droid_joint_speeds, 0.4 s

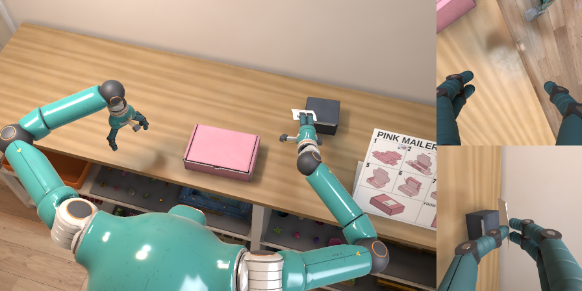R joints 43 64 -32 113 21 -47 55, 618 -261 193, 91 17 -38, 37 7 93, 0, tips 0 -8 145, 12 7 146, -12 6 147. L joints 73 77 -52 112 92 -94 21, 433 291 173, 2 0 -100, -86 50 -2, 105, tips 0 62 146, 12 -61 147, -12 -61 147. Torso joints 468. Base. Camera -308 -270 1459, 51 17 -84, 26 -96 -4

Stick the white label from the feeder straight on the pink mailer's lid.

[-0.04, 0.03, 0.03, 0.07, -0.02, -0.02, 0.03, 1.00, 0.000, 0.000, 0.000, 0.000, 0.000, 0.000, 0.000, 0.000, 0.000, -0.01, 0.04, 0.02, 0.08, 0.01, 0.01, 0.04, 0.16, 0.000, 0.000, 0.000, 0.000, 0.000, 0.000, 0.000, 0.000, 0.000, 0.000, -0.017, -0.006, 0.046]
